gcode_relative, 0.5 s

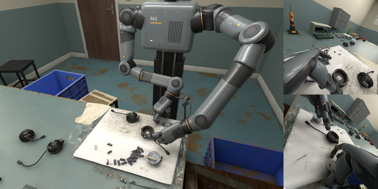R 342 44 4, 0 0 -100, 77 -64 0, 25, tips 17 18 108, 27 75 109, 6 44 75, -13 40 67. L 499 48 72, -40 -69 -61, -90 44 9, 68, tips 17 11 123, 29 -104 124, 6 -44 75, -13 -40 67. Camera 1024 155 645, -78 -26 -56, -30 95 -1

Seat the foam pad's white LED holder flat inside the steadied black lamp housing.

T1 G91 G1 X0.7 Y-0.2 Z-3.7 A0.0 B0.0 C0.0 S24.7
